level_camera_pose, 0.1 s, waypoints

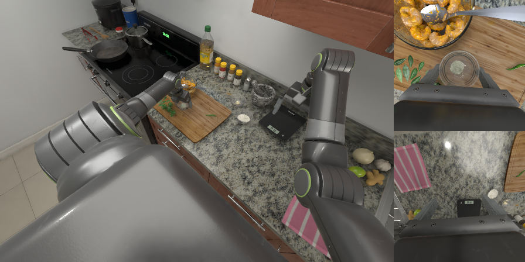R 325 440 363, 0 100 0, -70 0 71, 110. L -78 662 670, 16 94 30, 87 1 -49, 90. Camera 1631, 0 81 58, 100 0 0
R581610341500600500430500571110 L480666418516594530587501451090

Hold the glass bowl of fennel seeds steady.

R582611340493600502435494576110 L481660417517594530587500451083
